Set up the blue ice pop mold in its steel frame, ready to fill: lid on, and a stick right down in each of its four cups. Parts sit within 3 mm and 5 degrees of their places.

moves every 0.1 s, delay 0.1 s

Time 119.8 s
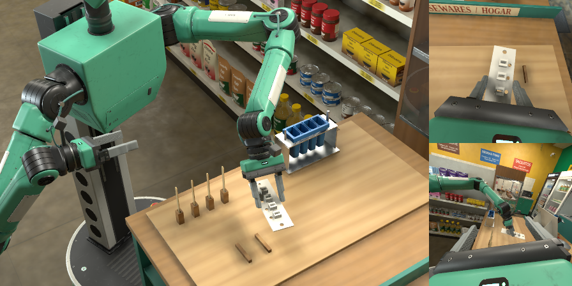C540 R433735537588507546545462419110e329804526 L521799539518582446406499467057e537731655

L509494518500481500500
L510493518500481500500e499491500
L510493518500481500500
L510493519500481499500
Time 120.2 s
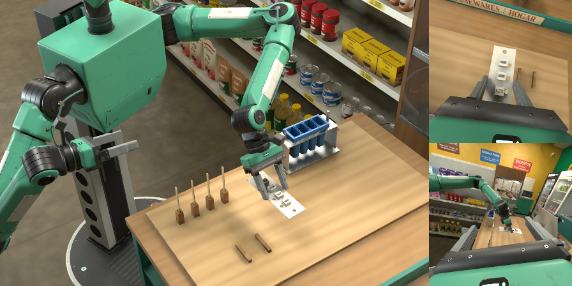C540 R433735537588507546545461419110e329804527 L526796547534582454421499439057e537727657

L509494519500481499500
L510493518500481500500
L509493518500481500500
L509493519500481500500e497492498
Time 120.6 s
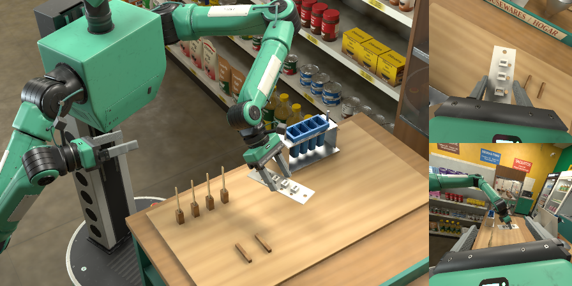C540 R433735537588507546545462419110e329804527 L530794554546582466441499419057e537725658

L508493519501481500500
L509493519501481500500
L509494519500482500500
L508494520500482500500
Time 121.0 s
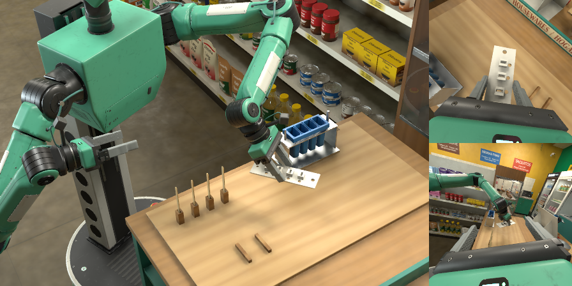C540 R433735537588507546545462419110e329804527 L533792561553582479463500407057e536722657

L508493520500481500500
L508493519500481500500
L508493519500481500500
L508493519500481500500
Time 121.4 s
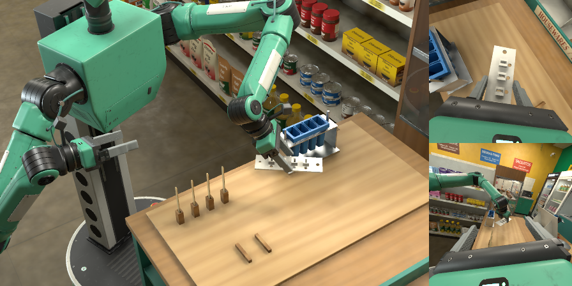C540 R433735537588507546545462419110e329804527 L537789570556583496494499400057e536721658

L507493519500481500500
L507493520500481500500
L507493520500481499500
L507494520501481499500e499497499
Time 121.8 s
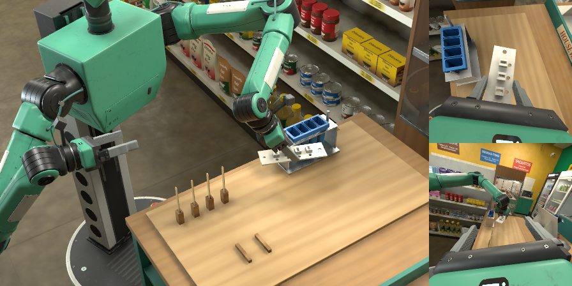C540 R433735537588507546545462419110e329804527 L540787578555583512522499402057e536720659

L507494519501482500500e499497500
L506494518500483500500e500499501
L505495515500486500500e500498502
L503495511500490500500e498494499
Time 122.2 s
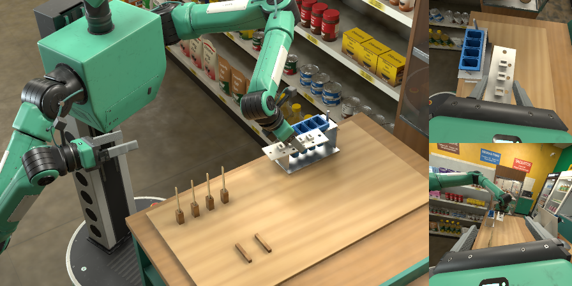C540 R433735537588507546545462419110e329804527 L543785584551582524543500410057e536719660

L501497506500494500500e498495498
hold
hold
hold
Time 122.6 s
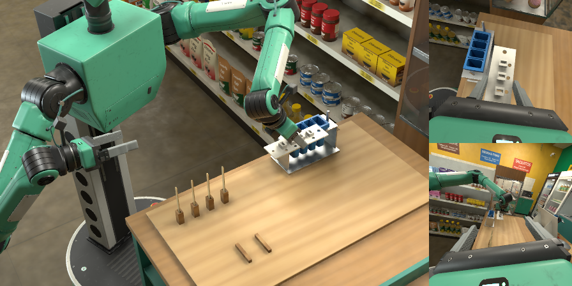C540 R433735537588507546545462419110e329804527 L543784586549582528550500413057e535717660

L500499502
hold
L503499510
L509500525
L515501539
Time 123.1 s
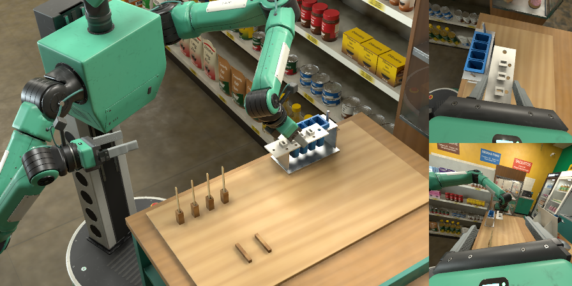C540 R433735537588507546545462419110e329804527 L544784588549582528550500413057e536717661

L519501549
L520500550500500501500
L518500546
L513502535
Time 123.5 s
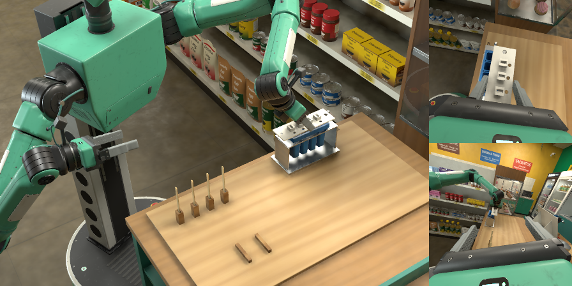C540 R433735537588507546545461420110e329804527 L552785608549583527550500413057e541717680

L507505521500500500500
L503507510e501502508
L501507504e500501500
L500506501
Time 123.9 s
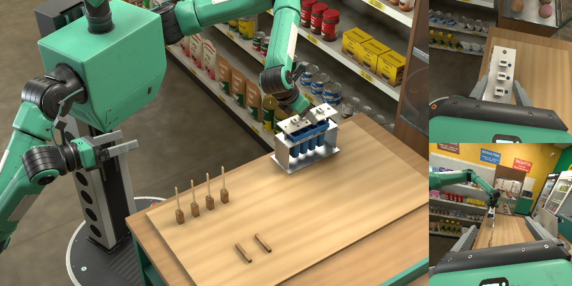C540 R433735537588507546545462419110e329804527 L556788616549583527550500413057e542719690

L499506500
L499507501
L500507502
L500508502
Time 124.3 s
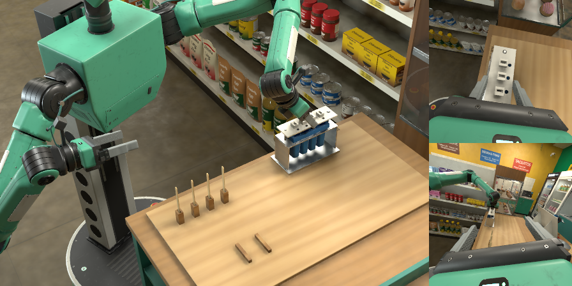C540 R433735537588507546545462420110e329804527 L555791616549583528550500413057e543720690

L500510501
L500508501
hold
L500500502
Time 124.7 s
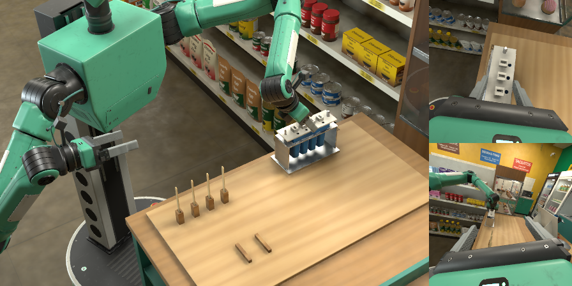C540 R433735537588507546545462419110e329804527 L555794616549583527550500413057e543722689

hold
hold
L500499502500501500515
hold
hold
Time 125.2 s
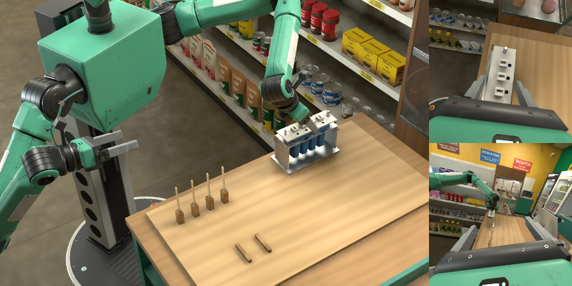C540 R433735537588507546545462420110e329804527 L556794616549583527549500413072e543722690

hold
L498494500500503500500
L497485498500509500500
L493480495500514500496
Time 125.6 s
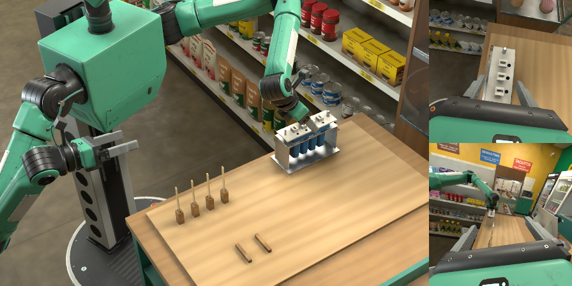C540 R433735537588507546545462419110e329804527 L555793616550583526546500411072e543721690

L486479491499517500500
L478483487499519500496e496487499
L472488484500519500500e497489494
L469492482500519500495e497493490
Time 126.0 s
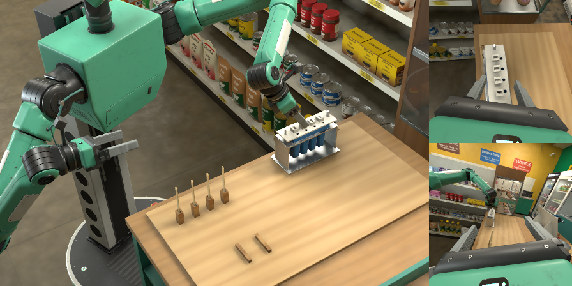C540 R433735537588507546545461420110e329804527 L548785611555583511522499402064e542716692

L468494481500519500500
L468495482500519500496
L468497482500520501500
L468501482500520501495
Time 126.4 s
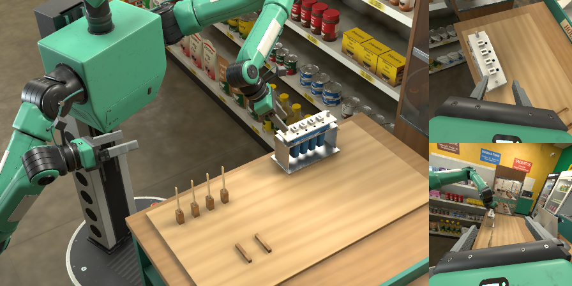C540 R433735537588507546545462419110e329804527 L534783602556583496493500400055e541714688

L467503482500519500500e498498484
L467504482500519500495e497498483
L466504482500519501500e498500484
L466504483499519501495e498502485
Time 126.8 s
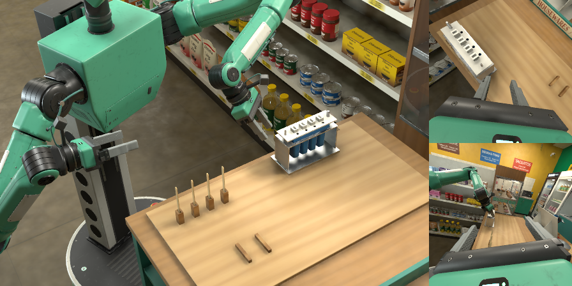C540 R433735537588507546545462419110e329804527 L518784593551583478461500408045e539713679

L466503483499519500500e497502483
L466503483500520500496e497502483
L466502482500520501500e496502482
L466501482500519501495e496501483
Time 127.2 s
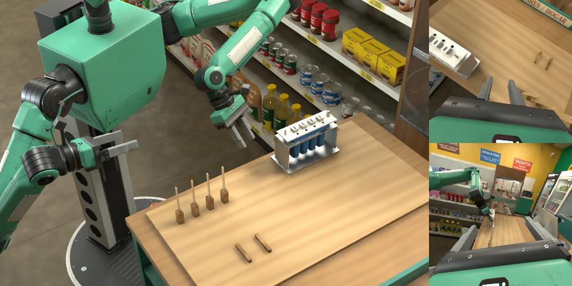C540 R433735537588507546545462419110e329804527 L506786585544583466439500421036e538713674

L465501483500519500500e496502482
L465500483500520500495e495502482
L465499483499520501500e495501484
L473499487499515501500
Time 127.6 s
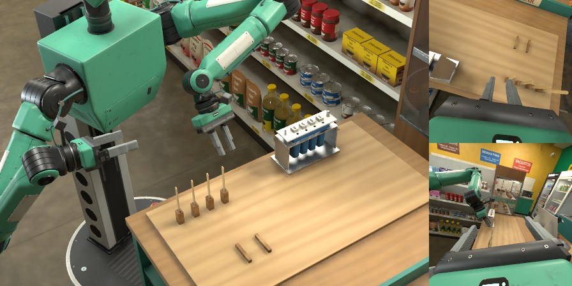C540 R433735537588507546545462419110e329804527 L491786577532583455419500442026e536713666

L487499495
hold
L500499502500500500500
hold
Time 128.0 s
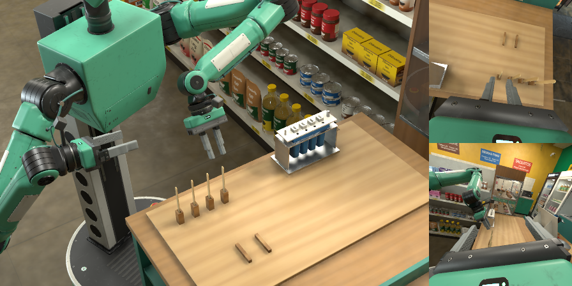C540 R433735537588507546545462419110e329804527 L486786574527583452414499450026e535713662

L502504498500500500495
L505513492
L507519489500501500493
L508520488
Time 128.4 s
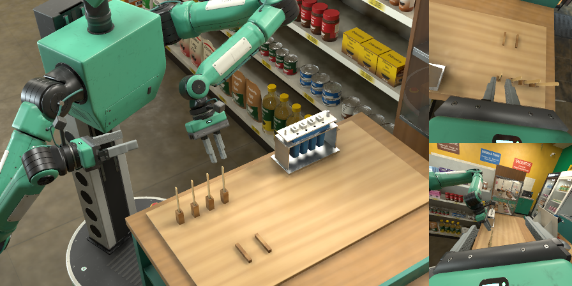C540 R433735537588507546545462419110e329804527 L487791571527583452413500450015e535717660

L506516491
L503510495
L502505498
hold
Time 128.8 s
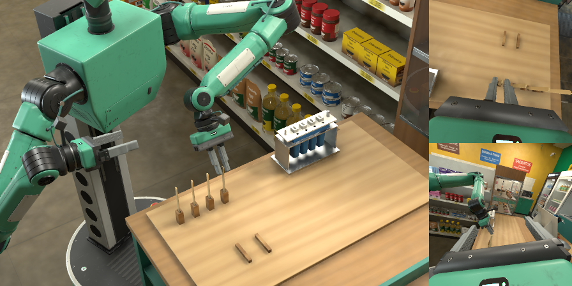C540 R433735537588507546545462419110e329804527 L489796568527583452413500451015e536721658

hold
R500499502 L499499502500500500485
hold
hold
hold
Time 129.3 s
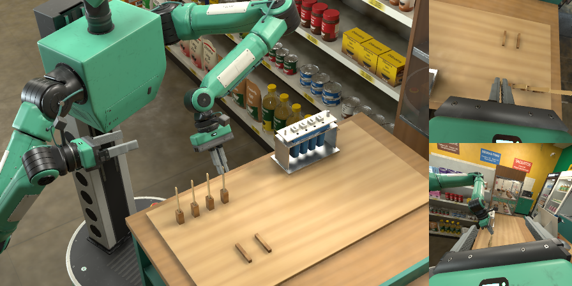C540 R433735537588507546545462419110e329804527 L489797568527583452413500451001e536721658

L501496501
L501482501e498488503
L501465502e496477508
L503452504e496471514
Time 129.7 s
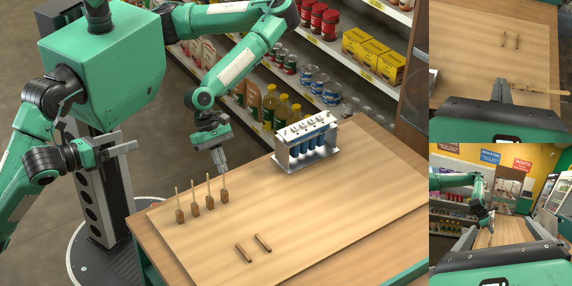C540 R433735537588507546545462419110e329804527 L489792567527583452413499451001e535717660

L507448507e497472520
L518452514e502477532
L529460522e507486543
L537466527e509493550
